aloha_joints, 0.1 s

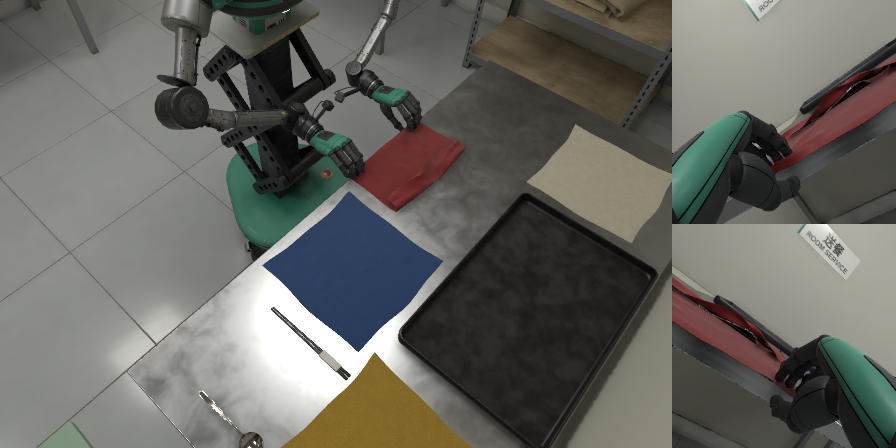R joints 42 47 -99 108 -52 -77 116, 446 -127 -2, 71 0 -71, 71 0 71, 17, tips 16 35 123, 21 66 125, 4 67 125, -13 64 122, -28 66 109. L joints 36 41 -91 106 -54 -75 112, 449 88 -1, 71 -2 -70, -70 -2 -71, 23, tips 15 -29 124, 21 -66 126, 4 -67 125, -13 -66 122, -28 -67 109. Torso joints 290. Base. Camera 1022 -824 1042, -39 42 -82, 73 68 0
[0.624, 0.712, -1.588, 1.848, -0.946, -1.315, 1.952, 0.24, 0.015, -0.029, 0.124, 0.021, -0.066, 0.126, 0.004, -0.067, 0.125, -0.013, -0.066, 0.122, -0.028, -0.067, 0.109, 0.740, 0.814, -1.730, 1.894, -0.912, -1.345, 2.028, 0.18, 0.016, 0.035, 0.123, 0.021, 0.066, 0.125, 0.004, 0.067, 0.125, -0.013, 0.064, 0.122, -0.028, 0.066, 0.109, 0.290, 0.000, 0.000, 0.000]

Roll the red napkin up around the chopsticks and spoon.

[0.624, 0.711, -1.587, 1.847, -0.943, -1.313, 1.951, 0.23, 0.015, -0.029, 0.124, 0.021, -0.065, 0.125, 0.004, -0.066, 0.125, -0.013, -0.064, 0.122, -0.027, -0.066, 0.109, 0.741, 0.813, -1.729, 1.891, -0.908, -1.343, 2.028, 0.22, 0.015, 0.029, 0.124, 0.021, 0.066, 0.125, 0.004, 0.066, 0.126, -0.013, 0.064, 0.122, -0.028, 0.066, 0.109, 0.290, 0.000, 0.000, 0.000]
